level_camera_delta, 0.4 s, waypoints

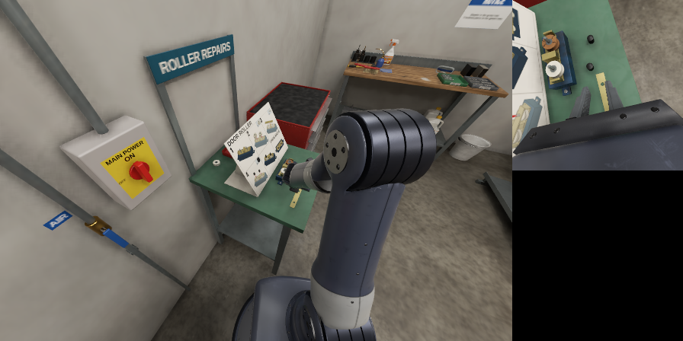R 190 592 489, 28 81 51, 89 -2 -46, 30. Base. Camera 669, 0 72 70, 100 0 0

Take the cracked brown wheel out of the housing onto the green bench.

R494476583500500501530 B500500500
